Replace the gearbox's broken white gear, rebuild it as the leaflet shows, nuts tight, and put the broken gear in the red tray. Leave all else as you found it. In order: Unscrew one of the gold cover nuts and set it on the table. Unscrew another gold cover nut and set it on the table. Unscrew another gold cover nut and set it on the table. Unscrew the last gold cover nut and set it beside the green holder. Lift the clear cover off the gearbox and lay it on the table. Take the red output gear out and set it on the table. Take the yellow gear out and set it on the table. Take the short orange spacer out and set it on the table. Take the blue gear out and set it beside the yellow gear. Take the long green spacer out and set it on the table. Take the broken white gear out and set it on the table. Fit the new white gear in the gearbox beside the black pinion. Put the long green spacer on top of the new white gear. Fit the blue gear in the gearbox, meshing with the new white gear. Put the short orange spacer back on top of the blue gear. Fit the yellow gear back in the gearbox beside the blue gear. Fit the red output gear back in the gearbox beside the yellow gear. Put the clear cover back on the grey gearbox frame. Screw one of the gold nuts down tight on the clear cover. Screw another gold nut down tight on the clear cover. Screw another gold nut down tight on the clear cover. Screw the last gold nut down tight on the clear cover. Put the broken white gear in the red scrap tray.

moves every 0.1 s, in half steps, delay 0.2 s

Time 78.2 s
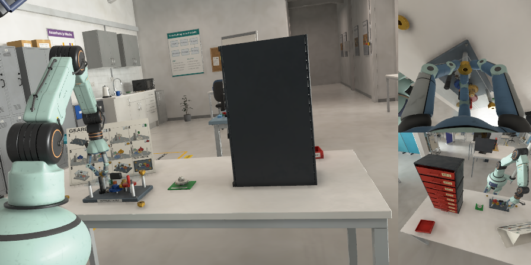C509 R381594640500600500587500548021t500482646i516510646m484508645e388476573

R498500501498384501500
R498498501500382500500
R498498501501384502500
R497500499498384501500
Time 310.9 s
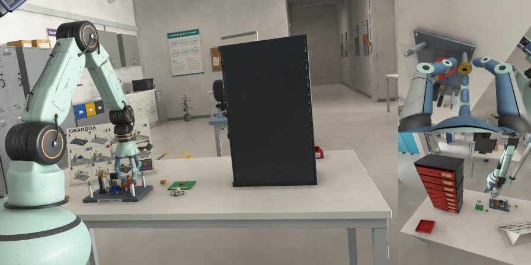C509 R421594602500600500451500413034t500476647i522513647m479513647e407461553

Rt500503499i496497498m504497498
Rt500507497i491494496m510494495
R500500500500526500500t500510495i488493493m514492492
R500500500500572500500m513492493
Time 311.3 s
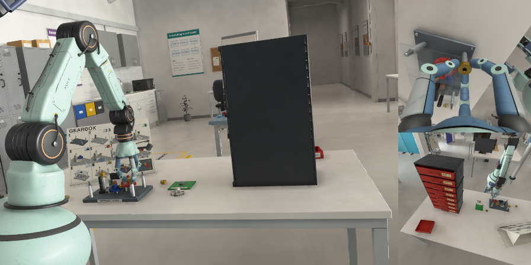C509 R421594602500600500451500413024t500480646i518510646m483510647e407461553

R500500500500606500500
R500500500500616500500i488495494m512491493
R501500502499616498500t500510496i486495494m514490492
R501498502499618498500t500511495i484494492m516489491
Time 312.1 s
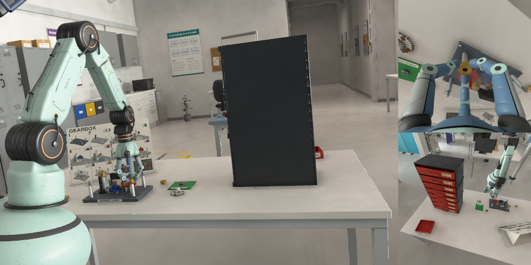C509 R421594601499600500414500551021t500482645i517508645m485510646e407461553

R501498502499616498500
R501500502502616499500i482494491
R501498502502616499500
R501498502500618500500
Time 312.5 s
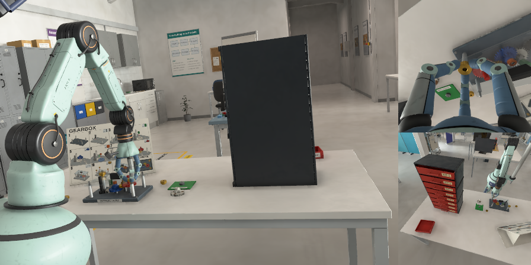C509 R420594601500600500474500597021t500482645i517508645m485510646e407461553

R501500502500618500500
R503498501500616500500
R503498501500616500500i483495491
R503500501500616500500
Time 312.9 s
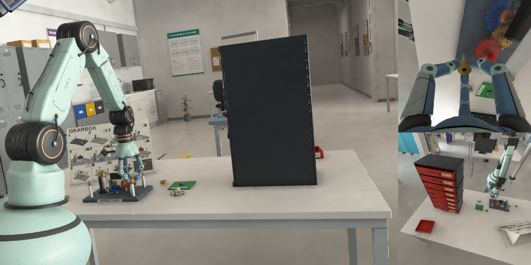C509 R420594602499600500568500573021t500482645i516508645m484509646e407461553

R503498501499618498500
R503498501499616498500
R500500500500616500500i483496492
R502498499502616499500
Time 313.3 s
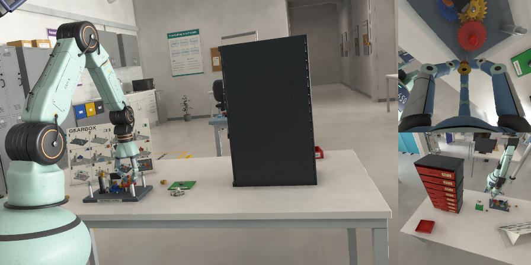C509 R421595602500600500600500494021t500482645i516508645m484509646e407461553

R502498499499616498500
R500498500499616498500
R500498500500616500500
R500498500500616500500
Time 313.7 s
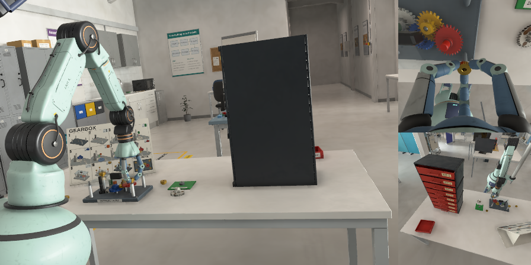C509 R421595602500600500566500425021t500482645i515509645m483509646e407461553

R500498500499590498500
R500498500499542498500
Rt500510496i487496494m515490492
Rt500508497i490498496m512492494
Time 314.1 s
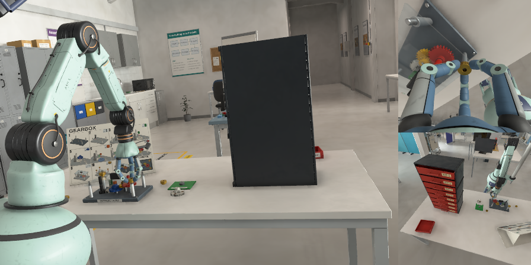C509 R421595602500600500499500400021t500482645i515509645m483509646e407461553

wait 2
R500500500t500506497i492498497m510494495
Rt500502499i497499499m503498499
Rt500499500i501500500m499500500
Rt500497500i503502500m497501500
Rt500495500i504503500m496502500
Rt500493500i506503500m495503499
Rt500495501i504502501m496503500
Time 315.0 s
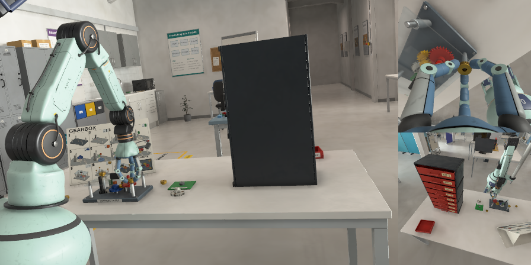C509 R421594602500600500498500400025t500480646i517510646m481510647e407461553

Ri503501501
R500500500500492500500
R500500500501452502500
R500500500501410502500
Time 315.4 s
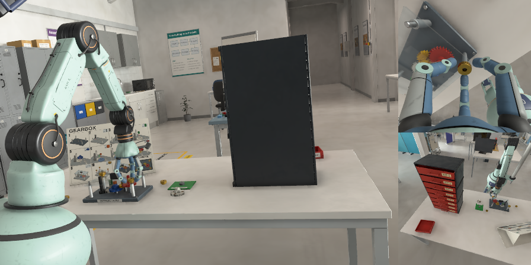C509 R421594602500600500498500400037t500474646i522513646m477513646e407461553

R500500500500390500500
R500500500500386500500
R500500500501388502500
R500500500501388502500
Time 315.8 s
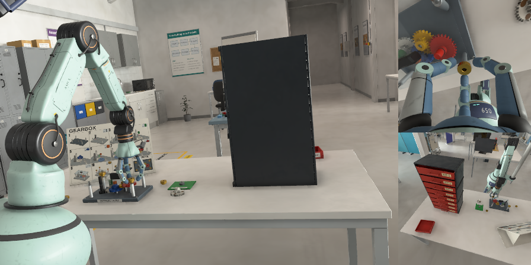C509 R421594602500600500553500415037t500473647i523513647m477513646e407461553

R500500500500388500500
R500500500500386500500
R500500500501386502500
R500500500501388502500
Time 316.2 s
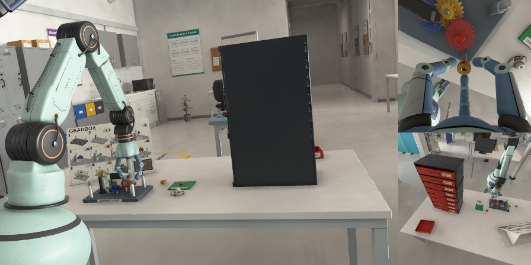C509 R421594602500600500599500485037t500473647i523513647m477513646e407461553

R500500500500388500500
R500500500500386500500
R500500500500388500500
R500500500500388500500
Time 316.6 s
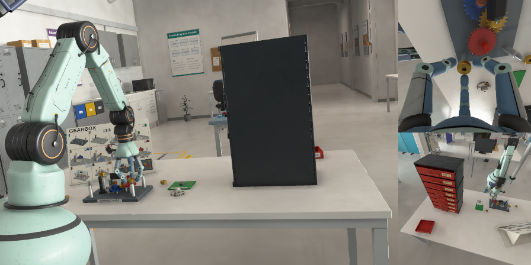C509 R421594602500600500568500574037t500473647i523513647m477513646e407461553

R500500500500386500500
R500500500500394500500
R500500500500434500500
hold
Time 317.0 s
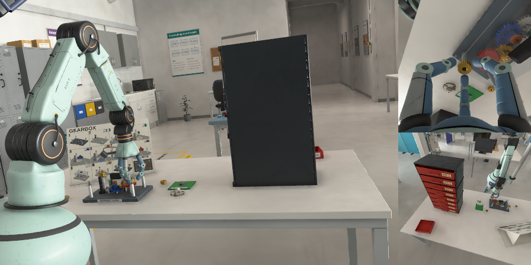C509 R421594602500600500498500600037t500473647i523513647m477513646e407461553

hold
hold
Rt500505500i496498500m504498500
hold
Rt500505500i496498500m504498500
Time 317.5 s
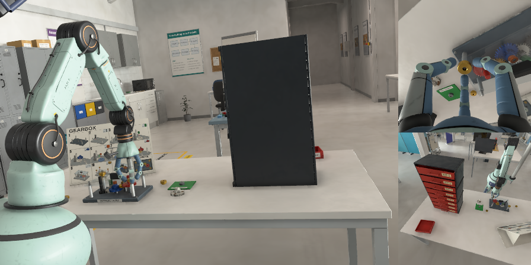C509 R421594602500600500470500595037t500473647i523513647m477513646e407461553

Rt500504500i496498500m504498500
Rt500501500i499499500m501499500
Rt500507497i492495496m508495496
Rt500515493i482489490m518490490
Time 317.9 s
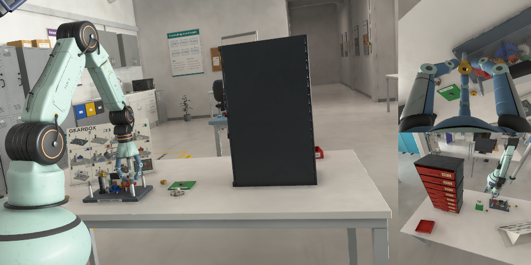C509 R421594602500600500470500595027t500479647i519511647m481511647e407461553

Rt500516492i481489488m518490489
R500498500500524500500i482489489m517491490
R500498500500568500500m516491491
R500498500500598500500
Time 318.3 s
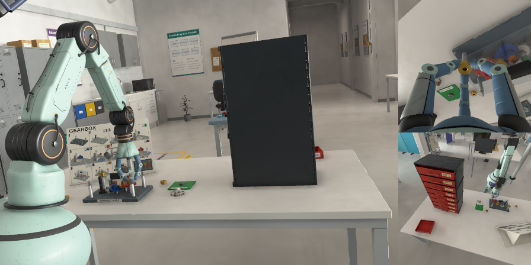C509 R421595602500600500473500596021t500482646i516509645m484509645e407461553

R500498500500606500500t500516492i480489488m518490490
R501498502500608500500t500518491i477487486m521489488
R501498502500608500500t500520489i475486483m523488485
R499498503500608500500t500521488i474485482m524487484
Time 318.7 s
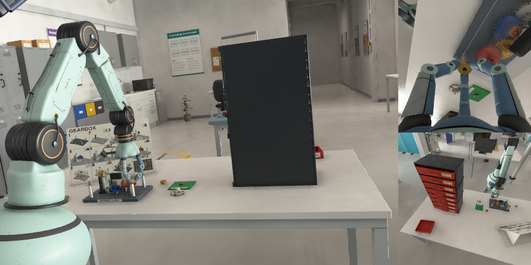C509 R421595601500600500533500594020t500482646i516509645m485508645e407461553

R499498503500608500500i475486483m523488485
R499498503501608497500t500520489
R501498502501608497500
R501498502500608500500
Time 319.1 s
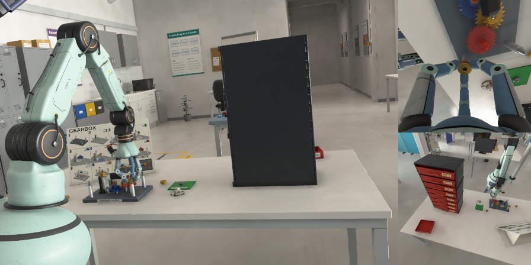C509 R421595601499600500596501529020t500482645i516509645m485508645e407461553

R502498503500608500500
R502498503500600500500
R502498503502584499500
R504498502501564497500t500521488i473487482m522486484
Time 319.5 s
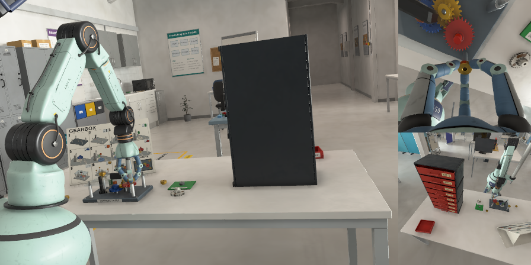C509 R420595601499600499591500459020t500482646i516508645m485509645e407461553

R504498502499546498500
R504498502500528500500m520483485
R504498502500512500500i471490483m520481485
hold
